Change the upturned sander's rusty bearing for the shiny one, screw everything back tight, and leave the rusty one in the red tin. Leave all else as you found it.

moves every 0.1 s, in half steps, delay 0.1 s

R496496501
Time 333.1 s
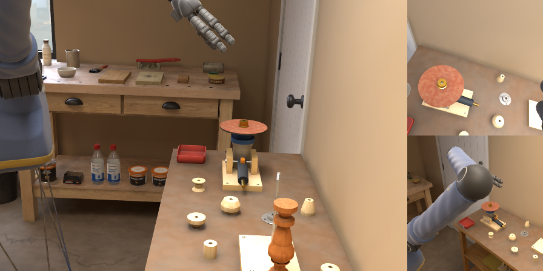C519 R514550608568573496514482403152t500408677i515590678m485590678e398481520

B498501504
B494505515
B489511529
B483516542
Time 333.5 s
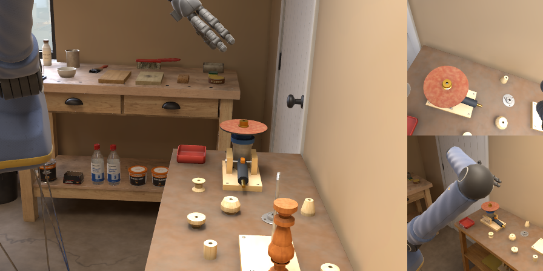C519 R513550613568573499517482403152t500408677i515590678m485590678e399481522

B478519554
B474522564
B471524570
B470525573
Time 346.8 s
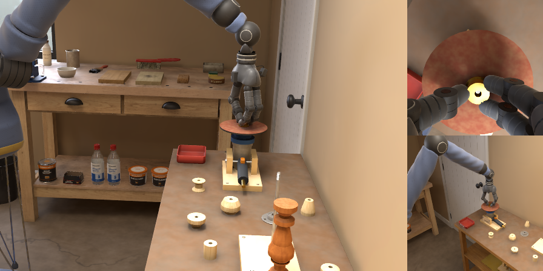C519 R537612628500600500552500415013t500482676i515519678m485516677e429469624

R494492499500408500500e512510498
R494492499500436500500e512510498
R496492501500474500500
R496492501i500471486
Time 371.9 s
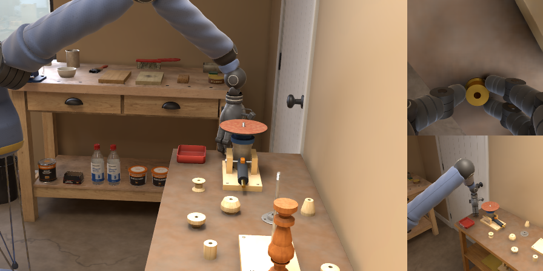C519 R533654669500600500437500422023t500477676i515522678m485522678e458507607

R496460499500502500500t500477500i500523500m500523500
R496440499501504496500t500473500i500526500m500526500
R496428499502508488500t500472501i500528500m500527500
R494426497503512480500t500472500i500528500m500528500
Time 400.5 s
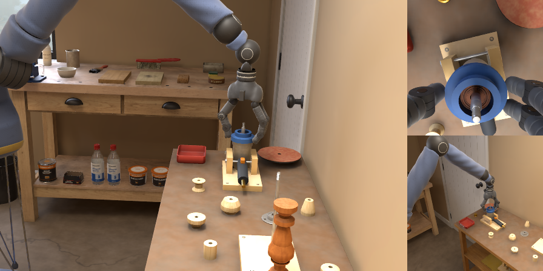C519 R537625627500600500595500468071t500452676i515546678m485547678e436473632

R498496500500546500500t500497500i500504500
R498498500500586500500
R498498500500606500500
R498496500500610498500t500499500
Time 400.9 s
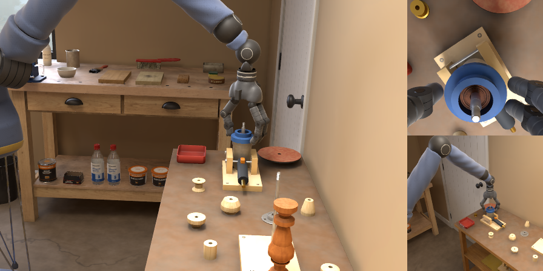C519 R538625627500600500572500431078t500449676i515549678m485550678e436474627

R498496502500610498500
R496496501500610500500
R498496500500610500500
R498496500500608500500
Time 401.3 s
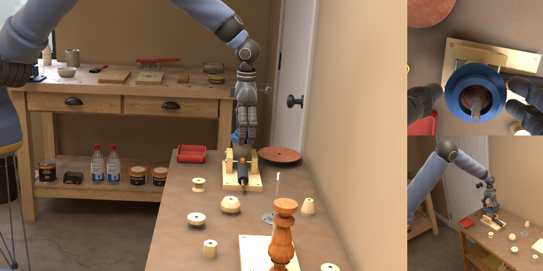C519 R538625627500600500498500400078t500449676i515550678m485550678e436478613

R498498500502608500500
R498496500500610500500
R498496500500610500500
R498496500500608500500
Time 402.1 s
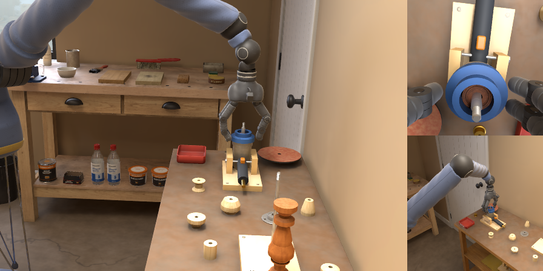C519 R538625627500600500400500508078t500449676i515550678m485550678e439493588

R498496500502604500500
R498498498502604500500
R496498499500604502500e519546478
R496496499500604502500
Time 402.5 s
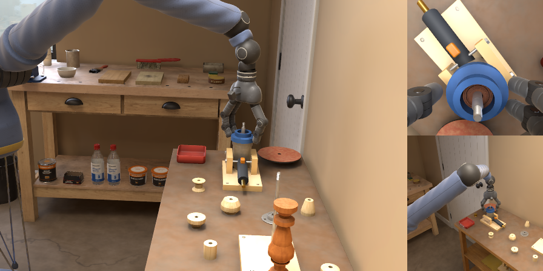C519 R538625627501600500435500576078t500449676i515550678m485550678e441503578

R496496501500602500500
R496496499500600500500
R496496499500600500500e516542484
R496496499502600500500
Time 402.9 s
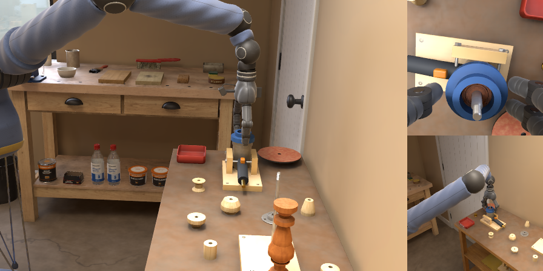C519 R537624627500600500506500600078t500449676i515550678m485550678e443512573

R496496501502600500500
R496498501500600500500
R496498501500598500500e517534494
R496496501502594500500
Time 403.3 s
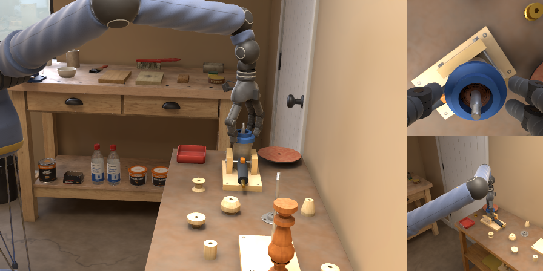C519 R537624627500600500572500569078t500449676i515550678m485550678e445520568

R496494499502590500500e510512503
R496496499500590500500e507498511
R496496501500594500500
R498496502502596500500
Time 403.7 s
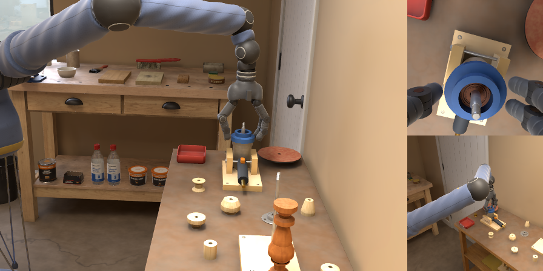C519 R537624627500600499600500508078t500449676i515550678m485550678e445522568

R498498500502592500500e510520499
R498498500500584500500e503490510
R496494501500554500500
R496494501500522500500
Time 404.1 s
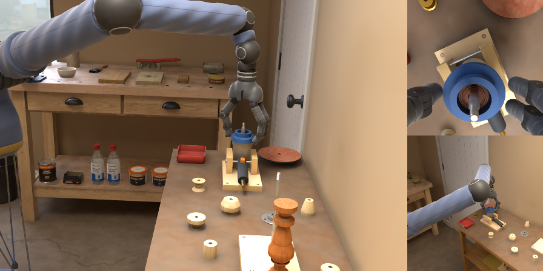C519 R537625627500600500587500451078t500449676i515550678m485550678e446524567

R496496499
hold
hold
hold
R496494501
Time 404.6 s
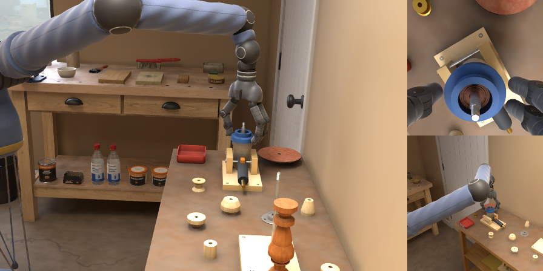C519 R537624627500600500582500442078t500449676i515550678m485550678e446524567

hold
R498494502
hold
hold
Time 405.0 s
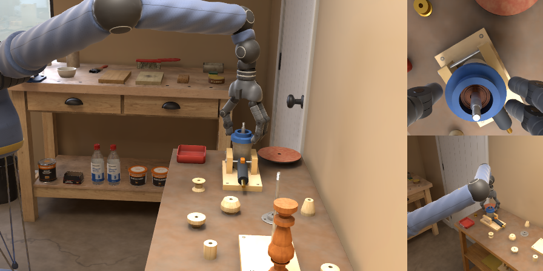C519 R537624628500600500582500443078t500449676i515550678m485550678e446523568

hold
Rt500505500i500495500m500495500e501492506
R496496499500498500500e499484510
R496496499500496500500t500505500i500495500m500495500e501486510
Rt500501500i500495500m500495500e503498506
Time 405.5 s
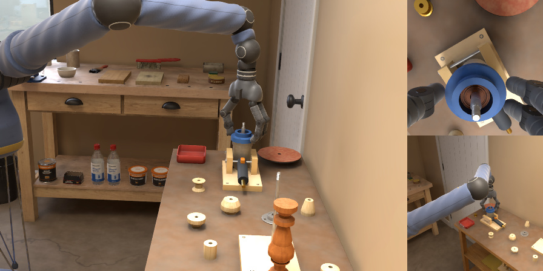C519 R537624627500600500582500443072t500452677i515546678m485546678e446521569

Ri500499500m500499500
R496496499500492500500t500507499i500495499m500495499
R496496499500456500500t500514498i500490499m500490499
R496496499500420500500t500520497i500486498m500486498
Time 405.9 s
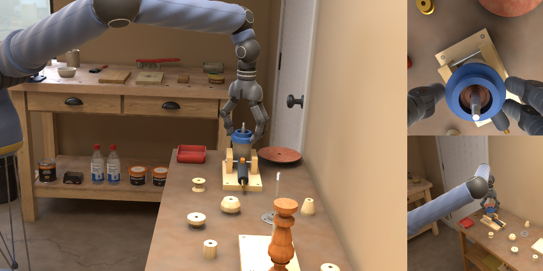C519 R537624628499600500586500449069t500453676i515545678m485545678e445520569

R496496497500404498500
R496496497500400498500t500520497i500485498m500485498e495468522
R498496498500400500500
R498496500498400500500
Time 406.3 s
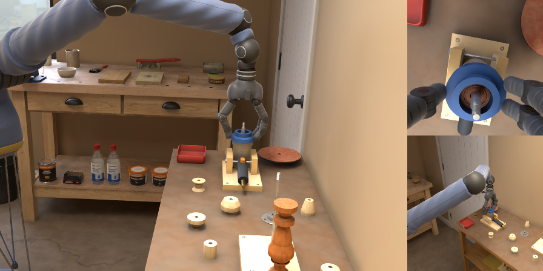C519 R537624627500600500600500509067t500454676i515544678m485544678e443513572

R498496498500400498500
R498496498500398498500e496466528
R498496498500396498500
R498496500500396498500
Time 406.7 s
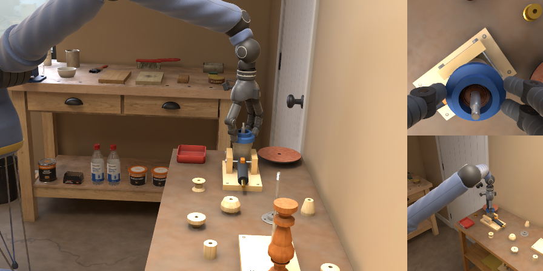C519 R537624627500600500559500581066t500454677i515543678m485543678e441505578

R500496500500396500500
R500496500500396500500e498462544
R500496500500394498500
R500496500500392498500
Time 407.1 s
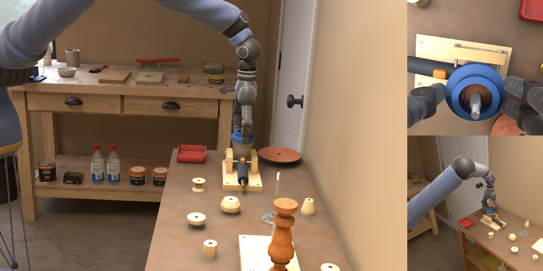C519 R537624627499600500486500599066t500454677i515543678m485543678e440495586

R500494500500392498500
R500494500500392498500
R498496502500390498500e498470556
R498496502500390500500
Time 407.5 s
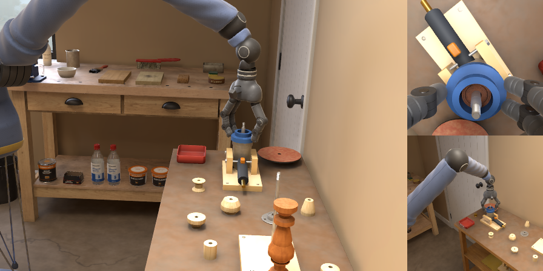C519 R538624627500600500425500566066t500455677i515544678m485544678e437487595

R498494502500390500500
R498494502500390498500
R497494504500390498500
R495494503500390500500
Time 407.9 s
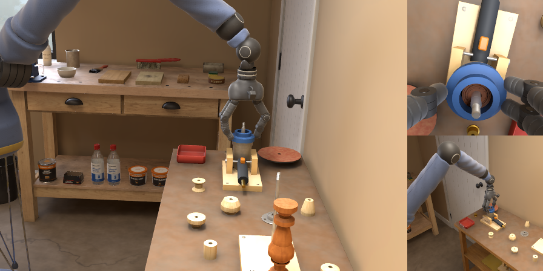C519 R538624627500600499402500479066t500455677i515544678m485544678e436480608

R495494503500390500500e509486564
R496494501502390500500
R496494501500392500500
R496496501500398500500
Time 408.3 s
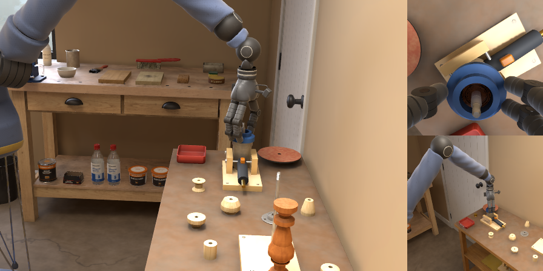C519 R538624627500600500448500414066t500455677i515544679m485544678e435474622

R496494501500402500500
R496494501500404500500e512508528
R496496501500406500500e511510506
R496496499500406500500e511510495
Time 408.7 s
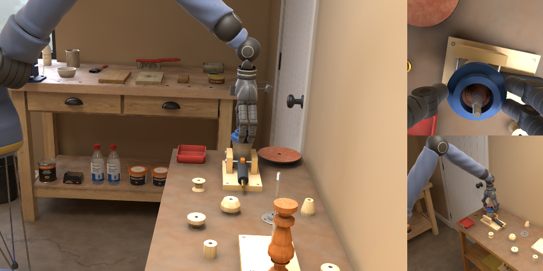C519 R538624628500600500519500402066t500456677i515545679m485544678e435473632

R496496499500406500500e511510495
R496494499500404498500e511510495
R496492499500404498500e511510495
R498492500498410500500e511510495
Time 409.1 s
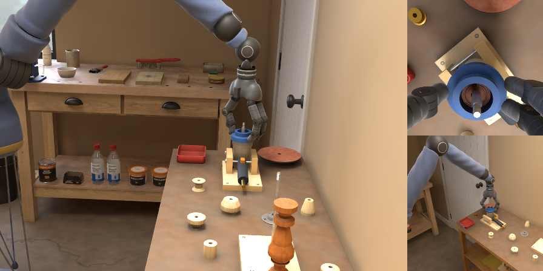C519 R537623627500600500579500438065t500456677i515544679m485544678e435473632

R498496502498442500500t500515497i500484497m500484497e513512496
R496500501500478500500t500516496i500484497m500484497
R496500499500496500500
hold
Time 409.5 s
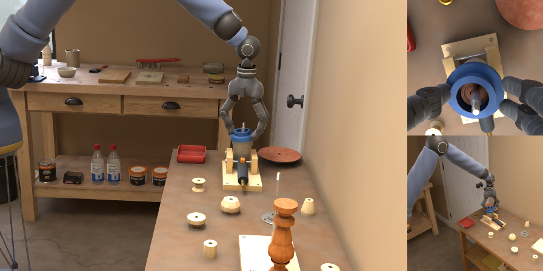C519 R538622627500600500595500470057t500462676i515541678m485541678e435472631

R496496499500500500500
hold
hold
hold
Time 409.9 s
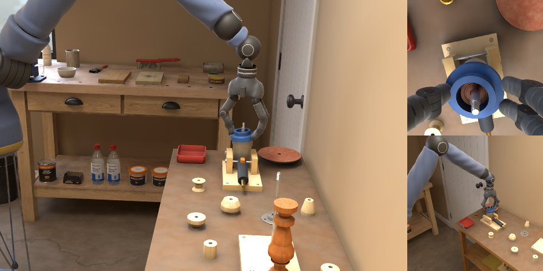C519 R538622627500600500595500470056t500462676i515541678m485541678e435472631

R496498501t500515497i500486498m500486498
Rt500507499i500494499m500494499
Rt500499500i500501500m500501500
Rt500498500i500502500m500502500
Rt500497500i500503500m500503500
Rt500496500i500503500m500503500
Rt500488500i500509500m500509500
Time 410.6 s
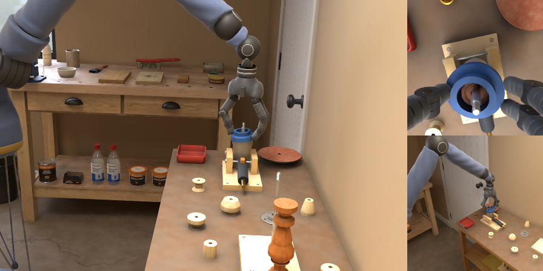C519 R537622628500600500595501470061t500460676i515544678m485544678e435472631

Rt500486500
R496498499500502498500t500486500i500505500m500505500
R496500499500504498500t500495501m500501500
R496502497t500501501
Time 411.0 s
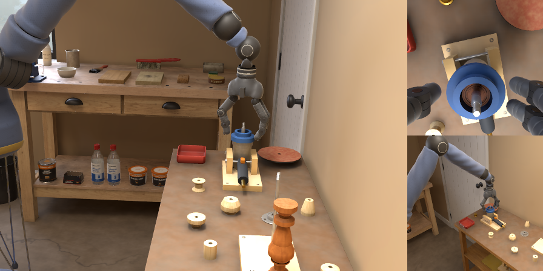C519 R537623628500600500595500469083t500445676i515551678m485551678e435472631

R498504498500502500500
R498502500
R498500500
hold
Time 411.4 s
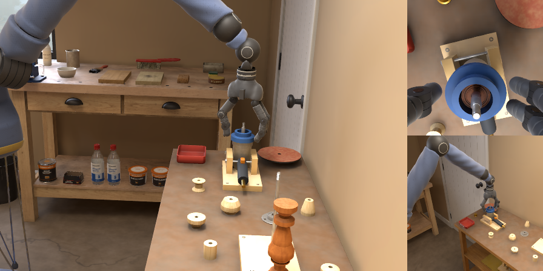C519 R537624627500600500595500468081t500448677i515551678m485551678e435473631

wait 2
R496498499t500505500i500495500m500495500
hold
Ri500495500m500495500
Rt500505500i500495500m500495500
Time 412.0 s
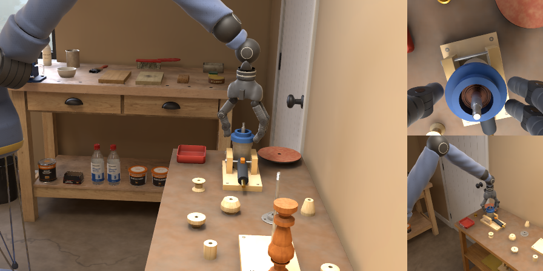C519 R537624627500600500595500468075t500451677i515548678m485548678e435473630

Rt500505500i500495500m500495500
Rt500500499i500495500m500495500
Rt500504499i500497500m500497500
Rt500511498i500492499m500492499
R496494501t500519497i500488498m500488498
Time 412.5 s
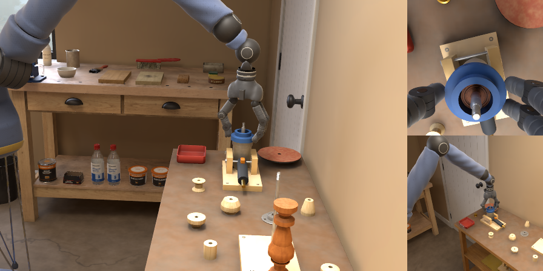C519 R537625627500600500595500468069t500453677i515545678m485545678e435473630

R496490499t500519497i500486498m500486498
R498488500t500519496i500485497m500485497
R498486500i500484497m500484497
R498488500
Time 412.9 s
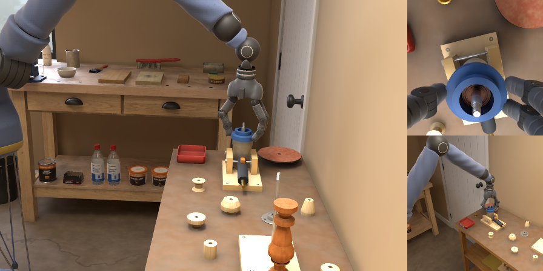C519 R537623627500600500595500468066t500455676i515544678m485544678e435473631

R496490499
R496492499
hold
hold
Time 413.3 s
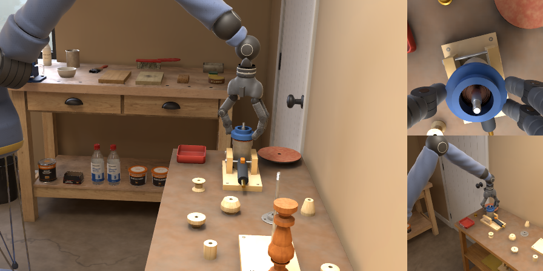C519 R537622627500600500595500468066t500455676i515544678m485544678e434472631

hold
R498474500500514500500e502504484
R496448499500530500500e488496468
R490424499501542496500e471486449
R482416498499548492500e459482434
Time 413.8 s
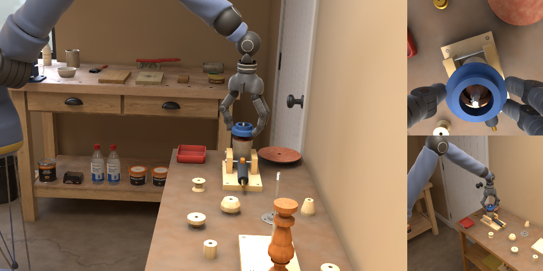C519 R537617627500600500591500458066t500455676i515544678m485544678e432470627

R467440491500542484500e449482418
R451474487499530478500e442486411
R439496485500526474500e438490407
R433508487502530470500e437496404
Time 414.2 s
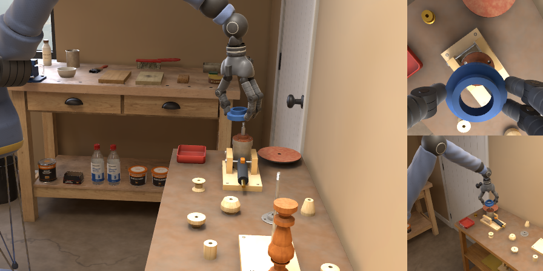C519 R531606625511599499574491433066t500455676i515544678m485544678e418465610

R428520484505542466500e439504403
R420534481513558467500e448514408
R416546480520572474500
R422558481528582486500
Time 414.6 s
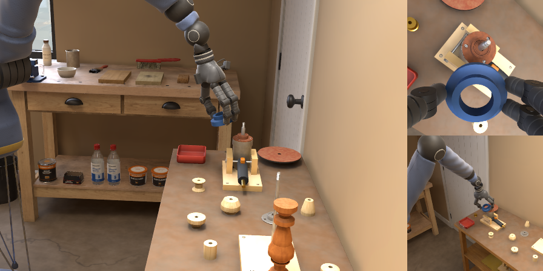C519 R517610622534594496545480413066t500455676i515544678m485544678e402464590

R433566485531584498500
R444574484531580512500
R455576488527572524500
R467570489522558529500e559580440
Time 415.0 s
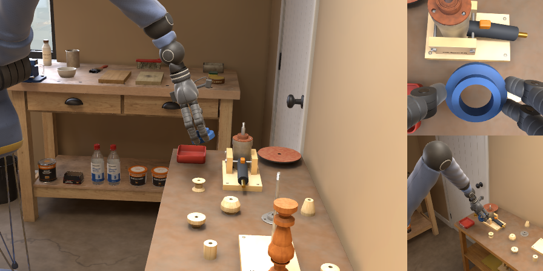C519 R503624618534594494486498401066t500455676i515544678m485544678e402471577

R479562493516542531500e563602424
R487556494510530530500e565596440
R492552497506524527500e564572477
R496550501505518521500
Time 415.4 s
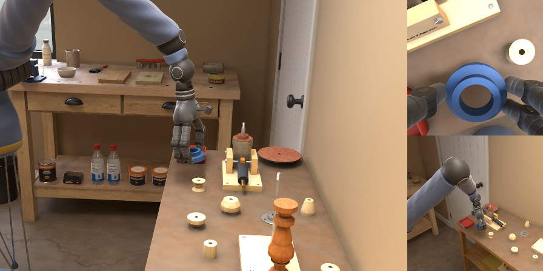C519 R497639616512599498453504412066t500455676i515544678m485544678e414489564

R496548501502514514500
R496544499
R498536498
R498526498
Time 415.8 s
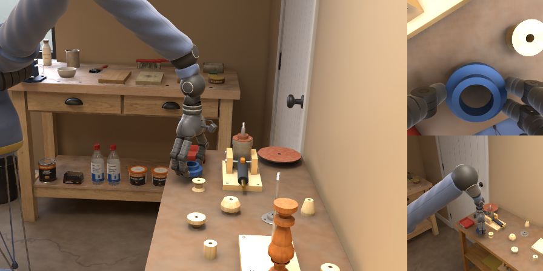C519 R497650616500600500443500418066t500455676i515544678m485544678e423497564

R496514499
R496504501
hold
R498500502
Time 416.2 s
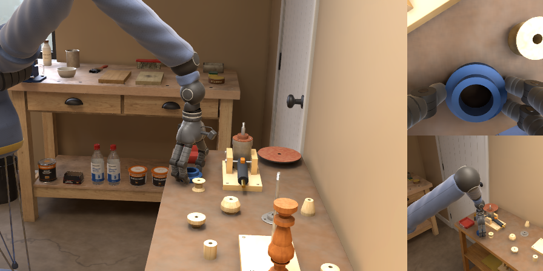C519 R496654616500600499444499417066t500455676i515544678m485543678e425500563

hold
Rt500516498i500487499m500487499
Rt500504503i500499502m500499502
Rt500482506i500514504m500515504
Rt500462502i500537502m500537502
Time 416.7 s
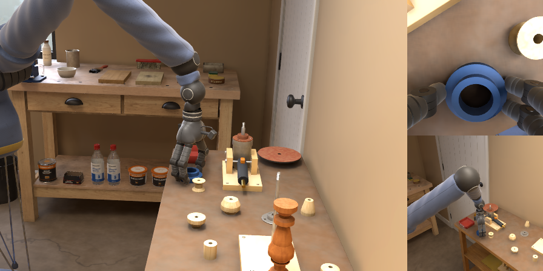C519 R497654616500600499444499417068t500454678i515544679m485544679e425500564

Rt500456498i500541500m500541500
Rt500470496i500533497m500534497
Rt500487497i500517496m500519496
Rt500493498i500508497m500512496
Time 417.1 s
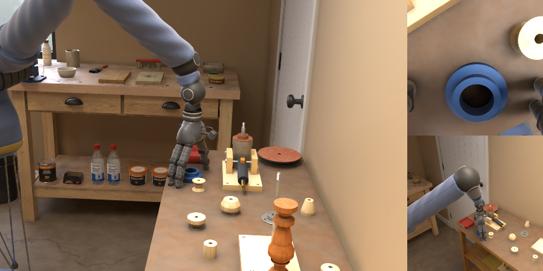C519 R497655616500600499443499418150t500412678i515585680m485585680e426500564

Rt500495498i500506498m500509497
R496488501t500504498i500495499m500495499
R498468500t500512499i500488500m500487501
R498446500501500496500i500488500m500486501
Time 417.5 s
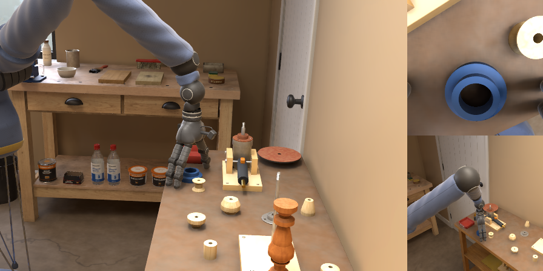C519 R496654616500600500444500417152t500411677i515587678m485589678e425500563

R496428501498496488500t500511500i500489500m500488500
R495422503495492477500t500508500i500488500m500489500
R499428504494490469500t500507500i500488500m500489500
R505432507493488467500t500505500i500488500m500488500
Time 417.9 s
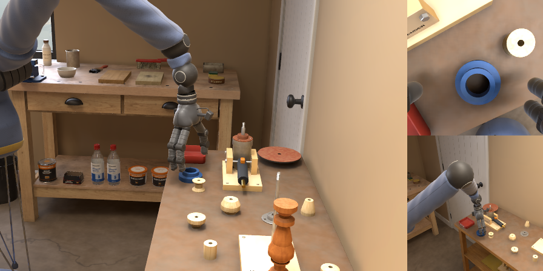C519 R497639617512599498447504415124t500425677i515572678m485572678e415491563

R511432510491484466500t500506500i500488500m500488500e452486479
R522426515488476468500t500507500i500488500m500488500e466522453
R539420522487470474500t500508500i500488500m500488500e485540447
R553420528487466480500t500509500i500488500m500488500e501520480
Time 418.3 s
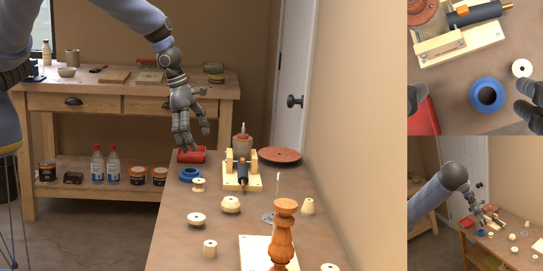C519 R501624619536593494462509408103t500432677i515557678m485559678e404488558

R560422533486468486500t500509500i500488496m500488498e510496512
R559426537486472488500t500509500i500488491m500488492e518498515
R554432532490480488500t500509500i500487485m500488487e527526494
R541444522493486491500t500509500i500488486m500488484e522528489
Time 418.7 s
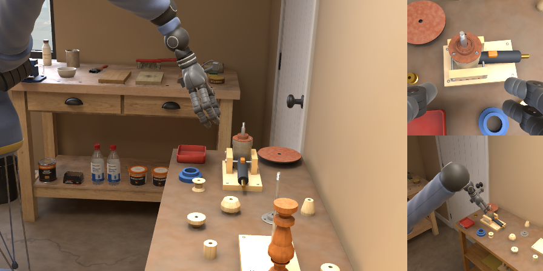C519 R515608626546588494484502401077t500443677i515542672m485543674e404488557

R526458514497492494500t500510497i500491491m500490489
R515470508497496494500t500512490i500497495m500497494
R503482506t500512485i500498498m500497498
Rt500512485
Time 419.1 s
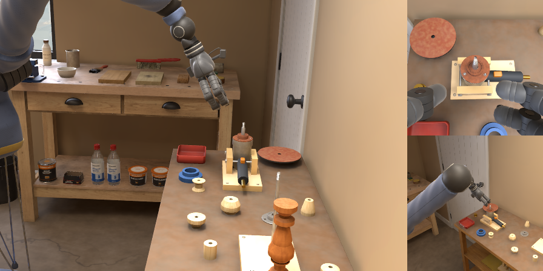C519 R521600629550586495490500401053t500456671i515532660m485533660e407490557

Rt500509495i500498500
Rt500503504i500495499m500494499
Rt500496504i500500501m500499500
Rt500500496i500501500m500501500
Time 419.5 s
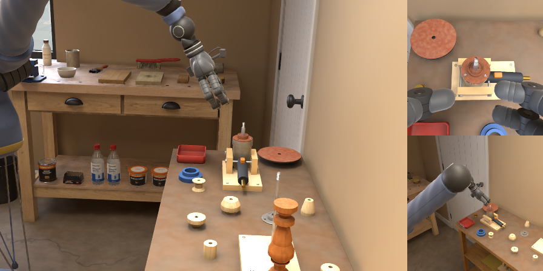C519 R521600629551586495490500401041t500466664i515529660m485529660e407490557

R500498500502502500500t500502494
R514504498505506507500t500502497i500499500m500499500
R531512496508512515500t500504498i500495498m500495498
R541514496511520522500t500503498i500499500m500499500
